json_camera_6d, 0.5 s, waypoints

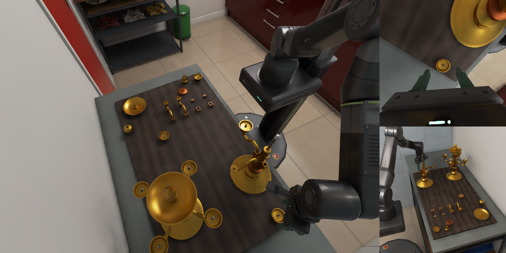R 291 269 570, 4 54 84, 44 -77 47, 64. Base. Camera 1581, -4 -54 -84
{"arm": {"position": [0.291, 0.269, 0.570], "rotation": [-0.897, -0.352, 0.268, 0.441, -0.767, 0.467], "gripper": 0.064}, "base": [0.000, 0.000, 0.000]}

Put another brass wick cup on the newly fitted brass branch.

{"arm": {"position": [0.293, 0.289, 0.605], "rotation": [-0.897, -0.352, 0.268, 0.441, -0.767, 0.466], "gripper": 0.064}, "base": [0.000, 0.000, 0.000]}
